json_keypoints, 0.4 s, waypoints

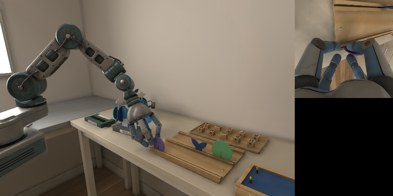R 328 -453 37, -22 -48 -85, -89 -25 38, 26, tips 0 -22 158, 22 0 158, 0 23 158, -23 0 157. Base. Camera -316 -695 383, 91 35 -24, 35 -94 -6
{"arm": {"points": [355.3, -395.9, 138.8, 349.1, -447.8, 28.3, 307.9, -459.2, 45.7], "thumb": [0.0, -22.4, 157.6], "index": [22.2, 0.0, 157.6], "middle": [0.0, 22.7, 157.8], "ring": [-22.5, 0.0, 157.4]}, "base": [0.0, 0.0, 0.000]}

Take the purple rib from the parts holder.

{"arm": {"points": [354.6, -396.7, 138.4, 340.9, -450.9, 31.4, 315.8, -458.2, 41.9], "thumb": [0.0, -12.8, 157.7], "index": [13.1, 0.0, 157.7], "middle": [0.0, 12.8, 157.9], "ring": [-14.3, 0.0, 157.5]}}
